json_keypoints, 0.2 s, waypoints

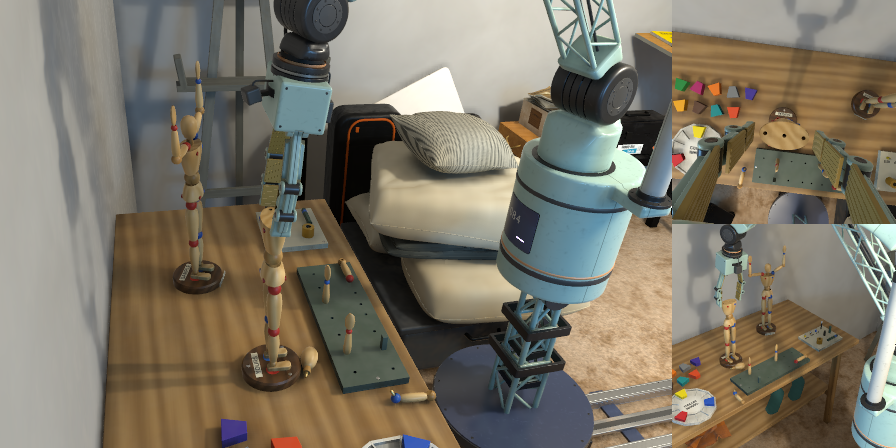R 813 230 376, 14 0 -99, -1 -100 -1, 97. Camera 1000 1130 889, -27 -82 -50, -96 28 7
{"arm": {"points": [796.6, 229.6, 495.1, 814.2, 288.3, 376.7, 812.6, 171.8, 376.0]}}

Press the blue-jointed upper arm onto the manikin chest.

{"arm": {"points": [796.4, 229.7, 511.8, 813.6, 288.3, 393.2, 812.0, 171.9, 392.6]}}
